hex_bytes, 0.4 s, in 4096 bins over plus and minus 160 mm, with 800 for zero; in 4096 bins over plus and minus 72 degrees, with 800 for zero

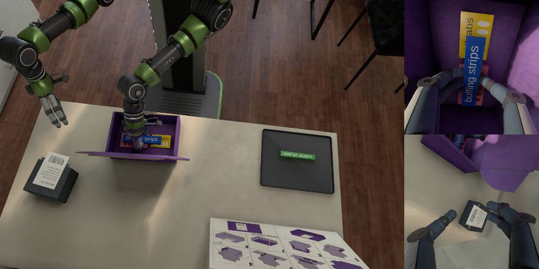R -433 873 422, 32 71 -63, 32 -71 -63, 55, tips 0 -36 145, 12 35 147, -12 36 147. L -196 1000 408, 1 100 0, -5 0 -100, 25, tips 0 21 145, 12 -21 146, -12 -21 146. Base. Camera 1034, 2 92 39, 100 -2 0

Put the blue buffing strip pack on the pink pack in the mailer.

80080080080080080090B800800800800800800800800800800800800800800800BB080089681780077C81680077481C800800800
